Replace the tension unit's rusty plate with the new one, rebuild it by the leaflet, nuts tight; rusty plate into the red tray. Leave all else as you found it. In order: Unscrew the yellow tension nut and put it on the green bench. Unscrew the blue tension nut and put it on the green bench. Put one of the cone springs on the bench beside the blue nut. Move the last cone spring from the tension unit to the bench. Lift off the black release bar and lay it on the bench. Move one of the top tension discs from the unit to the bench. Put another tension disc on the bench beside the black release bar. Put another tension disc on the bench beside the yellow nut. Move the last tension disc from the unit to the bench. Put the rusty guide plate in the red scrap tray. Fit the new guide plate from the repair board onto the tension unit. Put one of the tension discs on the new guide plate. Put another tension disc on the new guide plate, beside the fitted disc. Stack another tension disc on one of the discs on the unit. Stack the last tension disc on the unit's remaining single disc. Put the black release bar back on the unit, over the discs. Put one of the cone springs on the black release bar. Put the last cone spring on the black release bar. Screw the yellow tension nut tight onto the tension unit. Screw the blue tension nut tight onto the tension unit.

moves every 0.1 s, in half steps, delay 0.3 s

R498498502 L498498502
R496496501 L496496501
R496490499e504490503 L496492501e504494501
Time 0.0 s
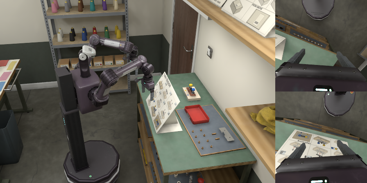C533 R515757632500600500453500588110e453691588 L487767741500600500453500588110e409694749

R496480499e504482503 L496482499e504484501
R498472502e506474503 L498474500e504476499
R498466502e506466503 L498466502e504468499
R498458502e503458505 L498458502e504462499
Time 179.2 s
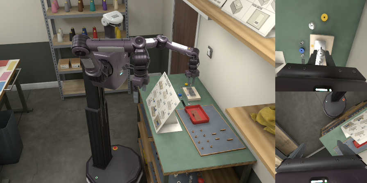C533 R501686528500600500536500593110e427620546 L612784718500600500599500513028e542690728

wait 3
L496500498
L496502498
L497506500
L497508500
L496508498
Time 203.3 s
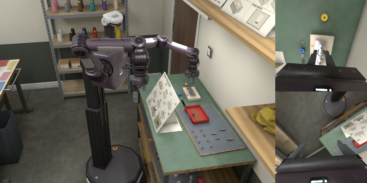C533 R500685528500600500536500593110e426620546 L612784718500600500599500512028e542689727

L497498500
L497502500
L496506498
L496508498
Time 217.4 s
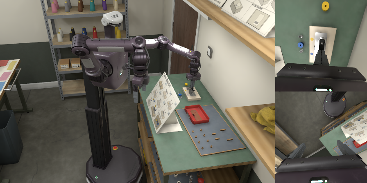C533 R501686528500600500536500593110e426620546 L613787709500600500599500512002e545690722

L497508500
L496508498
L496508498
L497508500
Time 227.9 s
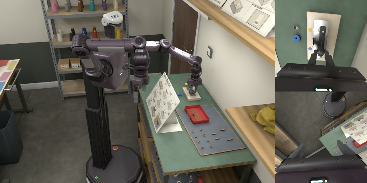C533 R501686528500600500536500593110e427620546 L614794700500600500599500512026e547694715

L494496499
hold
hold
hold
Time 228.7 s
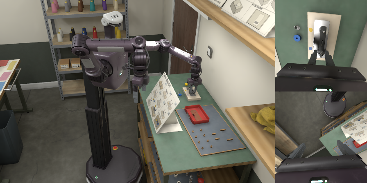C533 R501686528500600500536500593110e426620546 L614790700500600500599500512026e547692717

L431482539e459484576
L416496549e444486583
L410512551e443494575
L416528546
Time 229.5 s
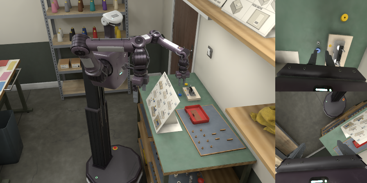C533 R500685528500600500536500593110e427620546 L588788715500600500599500512026e528687745

hold
hold
hold
L497498500
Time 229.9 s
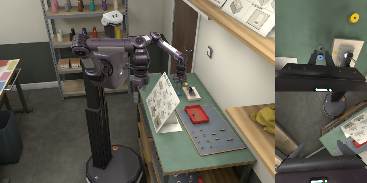C533 R501686528500600500536500593110e427620546 L587796716500600500599500512026e529689745

hold
hold
L500500497
hold
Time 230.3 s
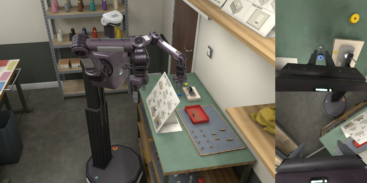C533 R501686528500600500536500593110e427620546 L587795716500600500599500512026e529689745

hold
hold
L499518498
L499540498
L497546500
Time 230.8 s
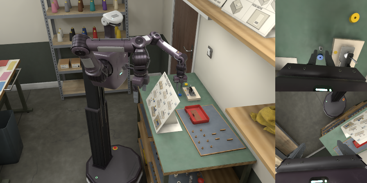C533 R501686528500600500536500593110e427620546 L587796716500600500599500512026e529689744

L497538500
L497524500
L497512500
hold
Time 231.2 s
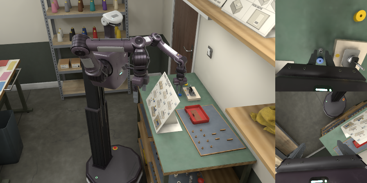C533 R501686528500600500536500593110e427620546 L587803715500600500599500512026e531692742

hold
L497498500500500500481
hold
hold
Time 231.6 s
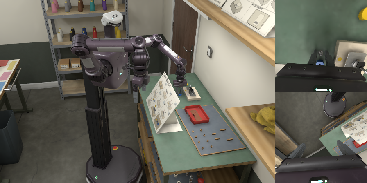C533 R501686528500600500536500593110e427620546 L587807715500600500599500512026e532693741

hold
hold
hold
hold
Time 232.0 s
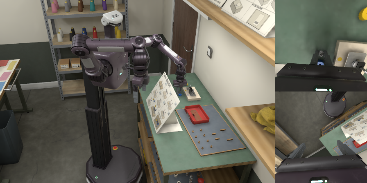C533 R501686528500600500536500593110e427620546 L587807715500600500599500512016e532693741

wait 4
L497496500
hold
L497498500
hold
L497494500
L497474500
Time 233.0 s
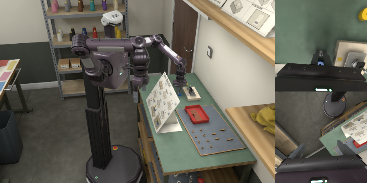C533 R501686528500600500536500593110e427620546 L587807716500600500599500512015e532693741

L499450498
L504424499
L511408501
L534410503e508472494
L559426506e531478469
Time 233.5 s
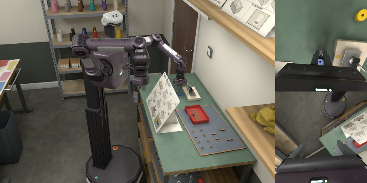C533 R501686528500600500536500593110e427620546 L587801716500600500599500512015e530691743

L583456507
L592486508
L572506506
L545514504
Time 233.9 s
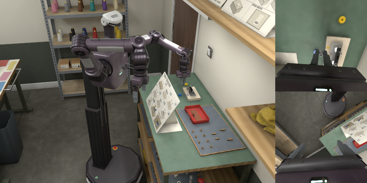C533 R500685528500600500536500593110e427620546 L595783717500600500599500512015e531686743

L518514503
L501510502
L496504501
hold
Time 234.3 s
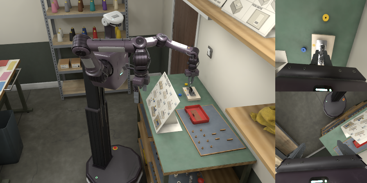C533 R501686527500600500536500593110e427620546 L611783718499600500599501512015e542688728

hold
hold
hold
L496500498
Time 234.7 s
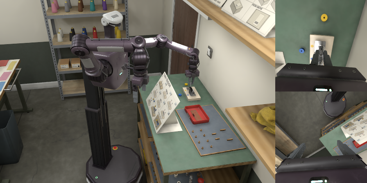C533 R501685528500600500536500593110e427620546 L612785718500600500599500512015e543689727

L496502498
L497506500
L497508500
L497508500
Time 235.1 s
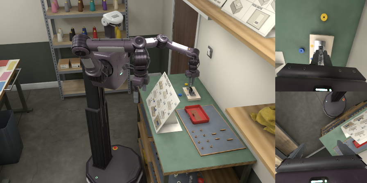C533 R501686528500600500536500593110e426620546 L612785718500600500599500512015e543689727

L497508500
L497508500
L496508501
L496508501
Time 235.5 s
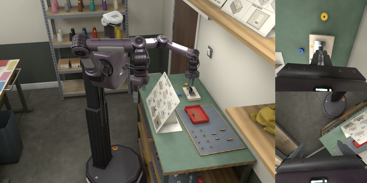C533 R501686528500600500536500593110e427620546 L612787718500600500599500512015e543690726

L497510500
L497510500
L497508500
L497508500
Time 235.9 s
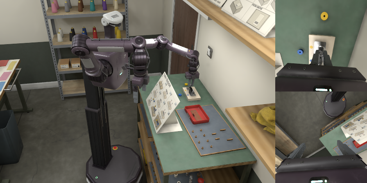C533 R501686528500600500536500593110e427620546 L612789718500600500599500512015e543692725

L497508500
L496508501
L496508501
L497504500
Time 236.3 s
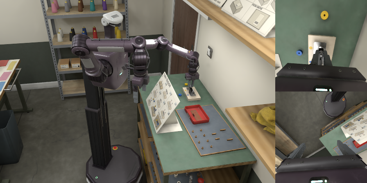C533 R501686528500600500536500593110e427620546 L612792718500600500599500512015e544693724

hold
hold
hold
L497500500500500500511
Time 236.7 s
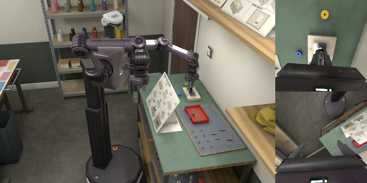C533 R501686528500600500536500593110e427620546 L612793718500600500599500512015e544693724

hold
hold
hold
hold
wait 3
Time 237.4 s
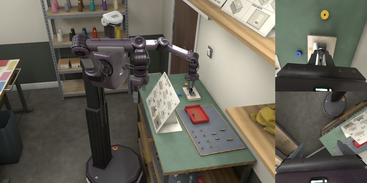C533 R501686528500600500536500593110e427620546 L612794718500600500599500512026e544694723

hold
hold
L496496498
hold
hold
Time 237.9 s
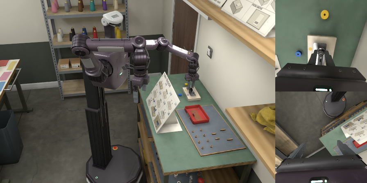C533 R501686528500600500536500593110e426620546 L612794718500600500599500512026e544694723

L494498499
hold
L497492500
L497460500
L495432504500500500510
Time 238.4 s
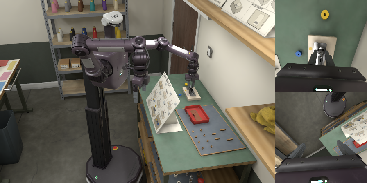C533 R501686528500600500536500593110e426620546 L612793718500600500599500512026e543693724

L492438525
L488462549
L487484575
L488496595
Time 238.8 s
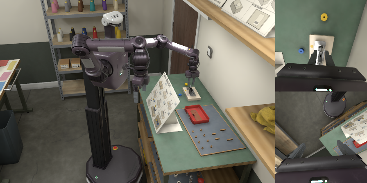C533 R501686528500600500536500593110e426620546 L612783720500600500599500512026e542688728

L487512601
L487528591
L490550563
L493564532e517544460
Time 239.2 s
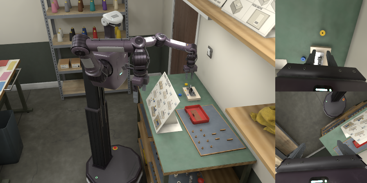C533 R501686528500600500536500593110e427620546 L610781737500600500599500512036e540688732

L495550509e510532468
L496526501e503522479
L494508499e503512487
Le501506492
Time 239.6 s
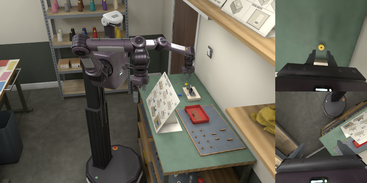C533 R501686528500600500536500593110e427620546 L609794749499600500599501512036e542696726

hold
hold
L496518498
L496536498
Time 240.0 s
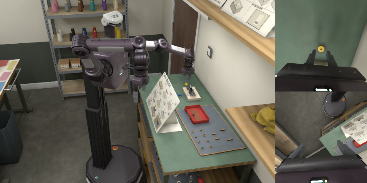C533 R501686528500600500536500593110e426620546 L608795749500600500599500512036e542697725

L496540495
L496534498
L496522498
L496510498
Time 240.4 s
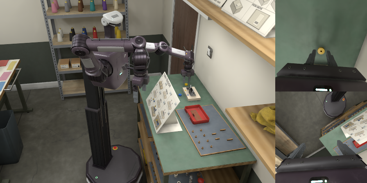C533 R501686528500600500536500593110e427620546 L608802749499600500599501512036e543704720

Le500500500
hold
L496496498
L496498498500500500485
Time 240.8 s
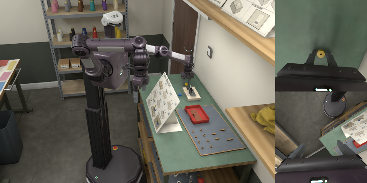C533 R501686528500600500536500593110e426620546 L608806749499600500599501512036e543708717

hold
hold
hold
L493496498
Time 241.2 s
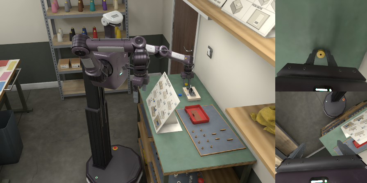C533 R501686528500600500536500593110e427620546 L609806749499600500599501512036e543707717

hold
L495496497500500497494
hold
L494496499500500500500
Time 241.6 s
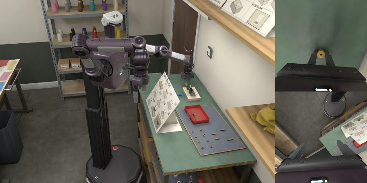C533 R501686528500600500536500593110e427620546 L608806749499600500599501512027e543707718

hold
hold
L496474498
L496448498500492500500
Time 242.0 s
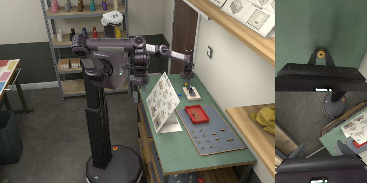C533 R501685528500600500536500593110e427620546 L608806749500600500599500512027e543707718

L493426495500454500500
L493414488500416500500
L494418477498398501500
L493434467498394501500
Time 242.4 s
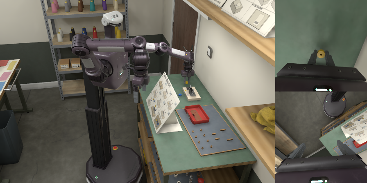C533 R501686528500600500536500593110e426620546 L609797749500600500596500527027e542699724

L497452456498394501500
L501468445500394500500
L504484429501392502500e505502488
L504494419498394501500e513504481
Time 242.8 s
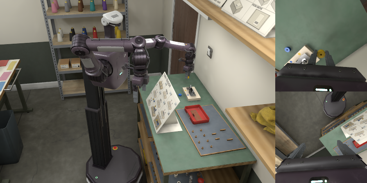C533 R501685528500600500536500593110e427620546 L609782743500600500548500588027e538692733

L506498412498398501500
L504504417500402500500
L501508442500420500500
L498512473500444500500
